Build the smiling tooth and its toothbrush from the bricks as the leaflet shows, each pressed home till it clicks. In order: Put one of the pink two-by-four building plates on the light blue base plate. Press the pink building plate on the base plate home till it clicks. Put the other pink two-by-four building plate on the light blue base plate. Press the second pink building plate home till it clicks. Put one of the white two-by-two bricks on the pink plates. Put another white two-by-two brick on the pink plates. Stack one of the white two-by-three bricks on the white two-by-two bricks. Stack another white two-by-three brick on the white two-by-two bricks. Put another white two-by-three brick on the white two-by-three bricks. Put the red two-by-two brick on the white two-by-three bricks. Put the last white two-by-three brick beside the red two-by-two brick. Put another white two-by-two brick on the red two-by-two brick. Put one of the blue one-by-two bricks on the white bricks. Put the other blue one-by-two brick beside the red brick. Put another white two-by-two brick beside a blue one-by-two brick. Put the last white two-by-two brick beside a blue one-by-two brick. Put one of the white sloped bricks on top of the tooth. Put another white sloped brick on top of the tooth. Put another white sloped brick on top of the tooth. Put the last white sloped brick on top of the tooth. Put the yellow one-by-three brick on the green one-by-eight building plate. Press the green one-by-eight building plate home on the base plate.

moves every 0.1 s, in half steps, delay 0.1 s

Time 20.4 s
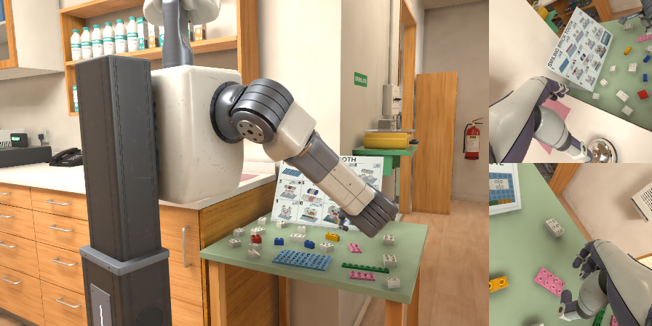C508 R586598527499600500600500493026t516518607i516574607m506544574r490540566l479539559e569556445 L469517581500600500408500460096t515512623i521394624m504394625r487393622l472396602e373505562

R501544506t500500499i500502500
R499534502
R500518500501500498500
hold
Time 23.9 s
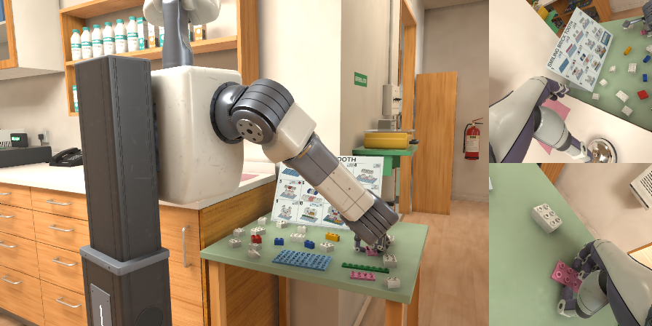C508 R597613521500600500599500485019t517523606i517570607m506544574r490540566l478539560e568559441 L468517580500600500408500460096t515512623i521394624m504394625r487393622l472396602e373505562

Ri500495500
Ri500496501
Ri500496501
Ri500496500
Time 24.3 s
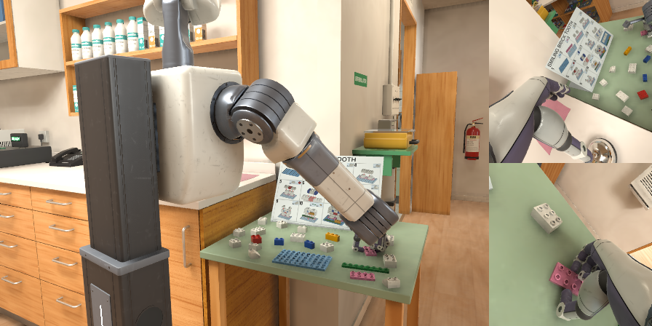C508 R597613521500600500599500485021t517519606i518565607m506544574r490540566l478539560e568559441 L469517580500600500408500460096t515512623i521394624m504394625r487393622l472396602e373505562

Ri500495500
Ri501495500
Rt500502500i500499500r500500499l501500499
R500496500t500504499i500499499m500500497r500500497l501500497
R500486500
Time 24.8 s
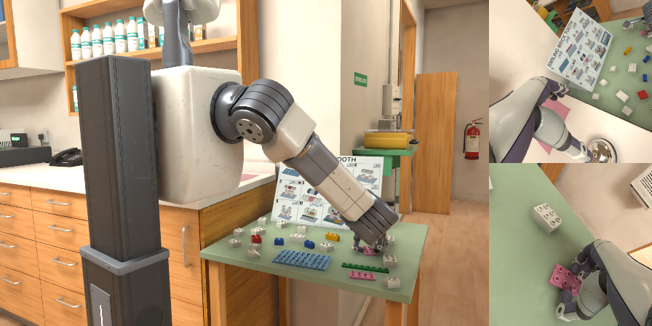C508 R597613521500600500599500485019t517518606i518561608m506544574r490540566l479539560e568559441 L469517580500600500408500460096t515512623i521394624m504394625r487393622l472396602e373505562

R496472499500496500500i501497499m500500497r500500497
R484462498500490500500t500502500m500500497r500500497l500500497
R463460492500478500500i501495498m500500497r500500497
R440466487500466500500
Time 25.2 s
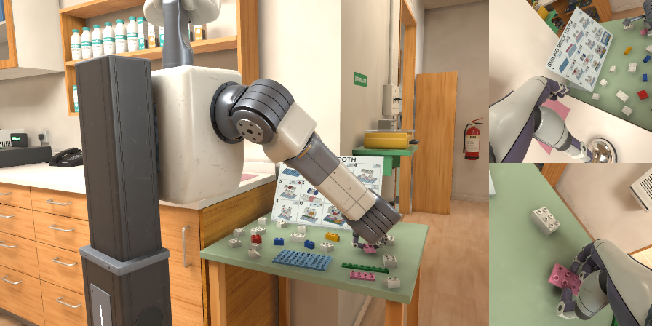C508 R596609521500600500599500488018t517521606i518563608m506544570r490540563l479539557e569558440 L469517581500600500408500460096t515512623i521394624m504394625r487393622l472396602e373505562

R419474484500456500500m500500497r500501498l500501498
R404480480500448500500e511498448
R394484480500442500500e513494450
R393488479499440502500
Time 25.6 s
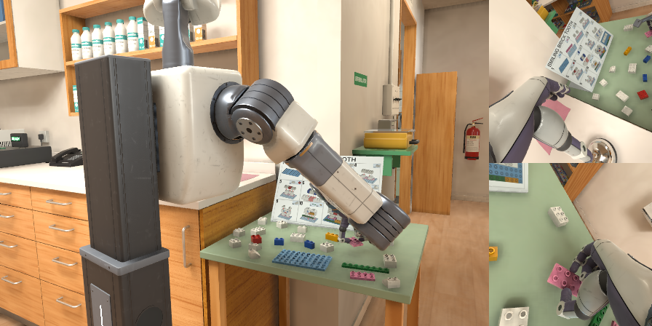C508 R582603518500600500599500515018t517521607i518563608m506544567r490541560l479540554e571559432 L469517580500600500408500460096t515512623i521394624m504394625r487393622l472396602e373505562

R392492481499438502500
R393494479499438502500
R391498478500440500500
R393498479502440501500
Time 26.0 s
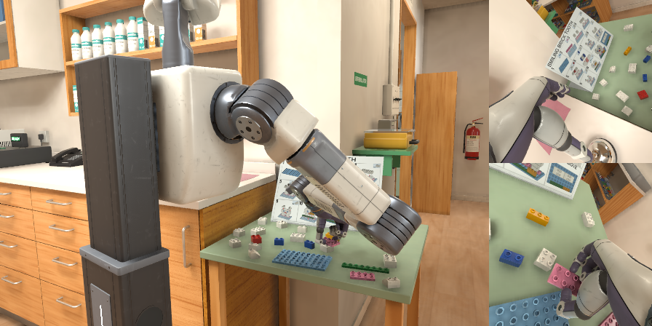C508 R561601514500600500585500553018t517521607i518563608m506544566r490541560l479540554e572558423 L469517580500600500408500460096t515512623i521394624m504394625r487393622l472396602e373505562

R396504482500442503500e504496481
R405506483499446502500e504496488
R419512484500454500500e500498493
R435520486500464500500
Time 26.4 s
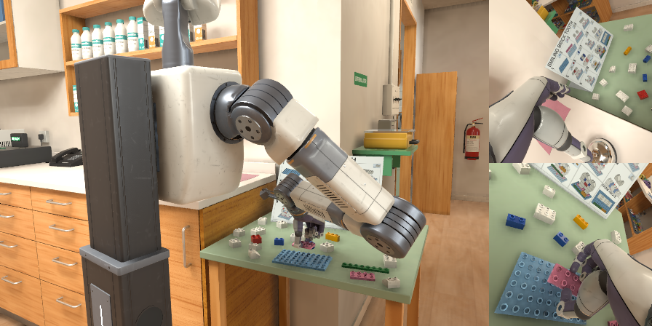C508 R541602510500600500559500581018t517521607i518563608m506544566r490541560l479540554e572558420 L469517580500600500408500460096t515512623i521394624m504394625r487393622l472396602e373505562

R456528492502476501500
R478532496500488503500
R494526498
R500514500
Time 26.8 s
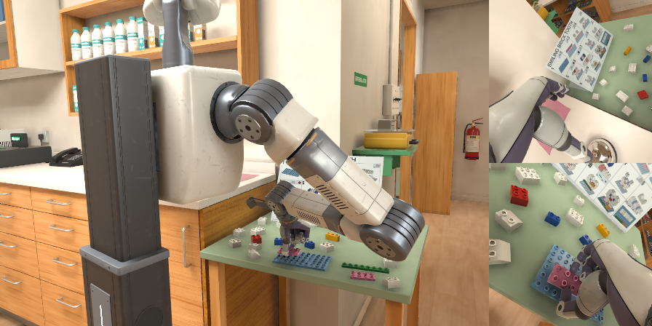C508 R532606508500600500543500590018t517521607i518563608m506544566r490541560l479540554e571559418 L469517580500600500408500460096t515512623i521394624m504394625r487393622l472396602e373505562

hold
hold
hold
hold
R506506505492502507500
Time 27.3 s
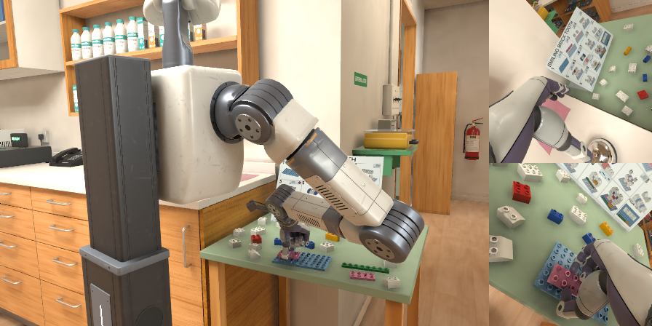C508 R532608508500600500543500590018t517521607i518563608m506544566r490541560l479540554e571559418 L469517580500600500408500460096t515512623i521394624m504394625r487393622l472396602e373505562

R511512508488504513500
R511510508490504513500
R505508504
R501506498
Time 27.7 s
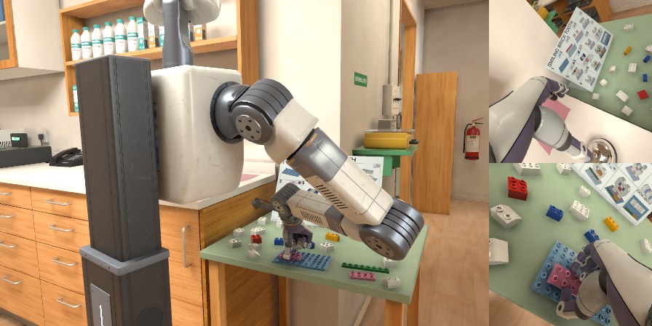C508 R533610509493600494545508589018t517521607i518563608m506544566r490541560l479540554e571558419 L469517581500600500408500460096t515512623i521394624m504394625r487393622l472396602e373505562

R500508497
hold
hold
R500504500
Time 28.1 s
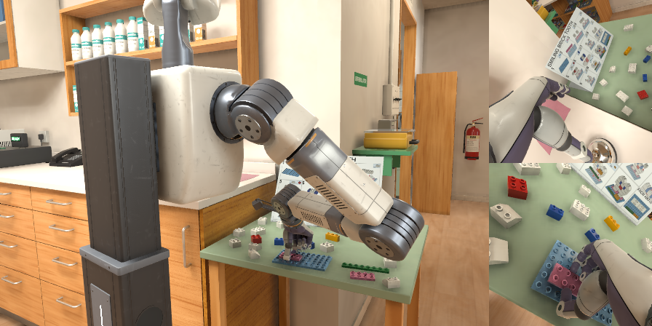C508 R533610509493600495545508589018t517521607i518563608m506544566r490541560l479540554e571559419 L469517580500600500408500460096t515512623i521394624m504394625r487393622l472396602e373505562

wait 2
R500500500
R500496497499502502500
R500498497
R500502500
hold
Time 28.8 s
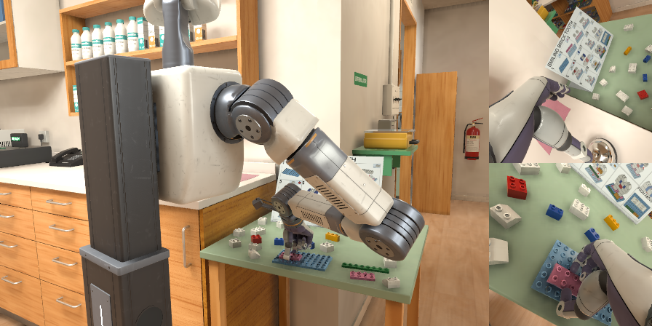C508 R533610509492599494546509589018t517521607i518563608m506544566r490541560l479540554e571559419 L469517581500600500408500460096t515512623i521394624m504394625r487393622l472396602e373505562

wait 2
R500500500i500498499
R500498500t500501500i500499500
Rt500498500i500502500
Rt499495500i500504500
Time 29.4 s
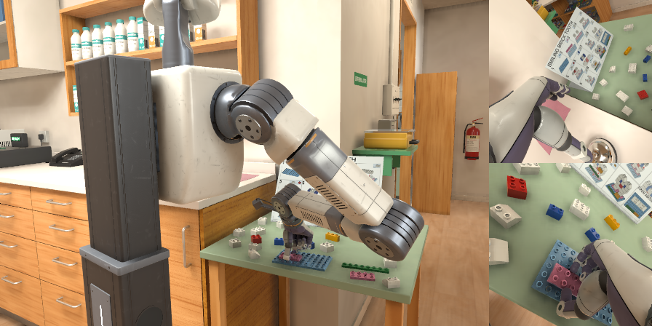C508 R533610509492600494546509589018t517521607i518563608m506544566r490541560l479540554e571559419 L469517580500600500408500460096t515512623i521394624m504394625r487393622l472396602e373505562

R500494500t498492501i499512499m500500502r500500502l500500502
R500486500t499497500m500500505r500500503
R500480500t500503499i499507500m500500506r500500503
R500480500m500500505r500500503l500500502
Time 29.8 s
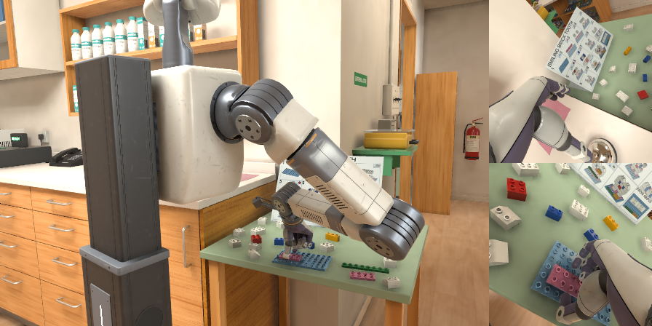C508 R533608509492600494546509589029t516515608i517574607m506543570r490541562l478540555e571558419 L469517580500600500408500460096t515512623i521394624m504394625r487393622l472396602e373505562

Rm500500503
Rm500500502r500500502l500500502
Rr500500502l500500502
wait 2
R496504495507496490500t500504500i500495500l501499501e501500496
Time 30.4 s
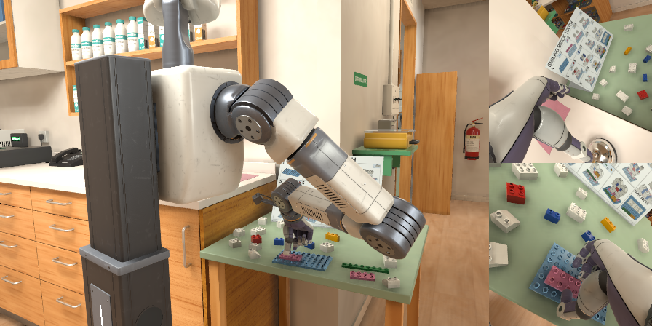C508 R533606509492600494546509589025t516519607i517575608m506543574r490541565l478540558e572558419 L469517580500600500408500460096t515512623i521394624m504394625r487393622l472396602e373505562

R492508491512494484500
R493506492511494486500t501504500i501495500
Ri501495500
Rt501503500i501495500
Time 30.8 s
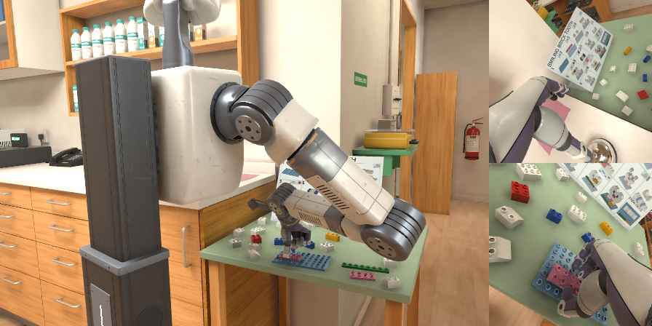C508 R532607508499600500543501590019t516523607i517570608m506543574r490541566l479539559e572559418 L469517580500600500408500460096t515512623i521394624m504394625r487393622l472396602e373505562

Ri500495500
Rt500503500i500495500
R498502499t500503500i500495500
R498506499t500503500i500495500
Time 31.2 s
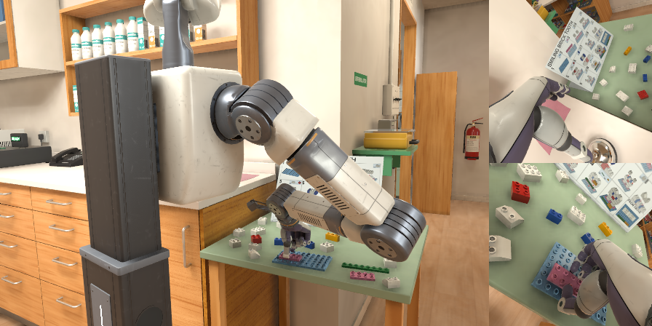C508 R532607508500600500543500590013t517526607i518564608m506543574r490541566l479539559e572559418 L469517581500600500408500460096t515512623i521394624m504394625r487393622l472396602e373505562

R500514500t501504500i501495500
R500520500i501495500
R500526497t500504499i500495500
R500532497t500499500i500496501
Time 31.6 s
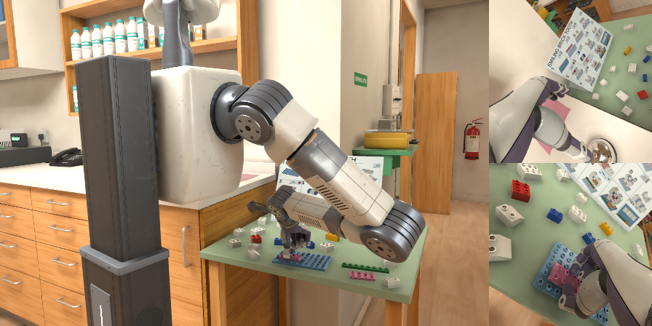C508 R532609508500600501543499590007t517529606i519558607m506543574r490541566l479539559e571559417 L469517580500600500408500460096t515512623i521394624m504394625r487393622l472396602e373505562

R501536498i500497501
R501536498i500497502
R500528497
R500506497t500499501
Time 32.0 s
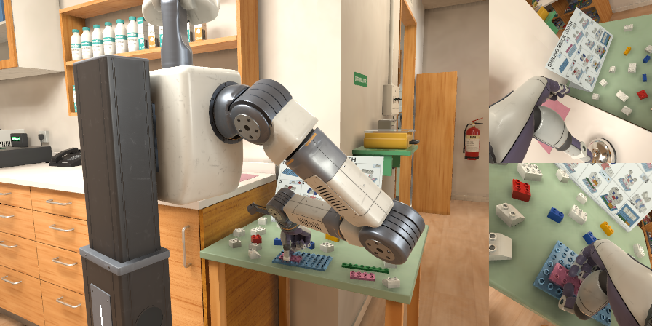C508 R532610508500600502543498590006t517528605i519554605m506543574r490541566l479539559e571559417 L468517580500600500408500460096t515512623i521394624m504394625r487393622l472396602e373505562

R500482497i500498503
R500456497i500498502e512486511
R500436497t501506499i501497498e516480515
R498450499t502516494i503489492m500500497r500500498l500500498
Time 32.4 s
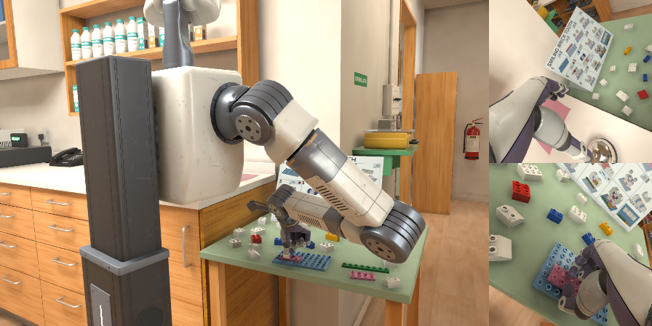C508 R532607508500600500543500590006t517527606i519553608m506543574r490541566l479539559e571559418 L469517581500600500408500460096t515512623i521394624m504394625r487393622l472396602e373506562

R500478500t500504500i500499500m500500501r500499500l500500501
Rt500502501m500500501l500500501
Rt499501502
Rt500503501
